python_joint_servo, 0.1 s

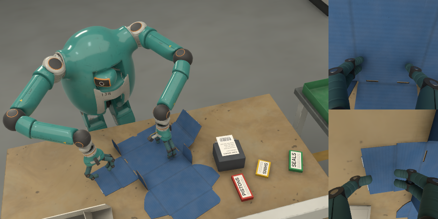R joints 73 71 -64 101 88 -71 -45, 499 -258 887, 12 16 -98, -2 99 16, 43, tips 0 -31 130, 12 29 131, -12 29 131. L joints 101 34 -92 76 97 -72 61, 529 48 868, 1 0 -100, -100 0 -1, 95, tips 0 58 145, 12 -51 146, -12 -57 146. Torso joints 467. Base. Camera 1487 -505 2180, -62 37 -69, 55 83 -5
right.servo_j([1.280, 1.246, -1.122, 1.767, 1.531, -1.247, -0.784])
right.gripper.move(0.043)
right.move_thumb(0.000, -0.031, 0.130)
right.move_index(0.012, 0.029, 0.131)
right.move_middle(-0.012, 0.029, 0.131)
left.servo_j([1.755, 0.600, -1.609, 1.321, 1.698, -1.258, 1.065])
left.gripper.move(0.095)
left.move_thumb(0.000, 0.058, 0.145)
left.move_index(0.012, -0.051, 0.146)
left.move_middle(-0.012, -0.057, 0.146)
torso.move(0.467)
base.move(0.000, 0.000, 0.000)

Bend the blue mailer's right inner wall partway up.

right.servo_j([1.285, 1.215, -1.147, 1.695, 1.497, -1.275, -0.815])
left.servo_j([1.739, 0.583, -1.615, 1.294, 1.701, -1.254, 1.050])
left.gripper.move(0.093)
left.move_thumb(0.000, 0.054, 0.146)
left.move_index(0.012, -0.053, 0.146)
left.move_middle(-0.012, -0.058, 0.147)
torso.move(0.466)
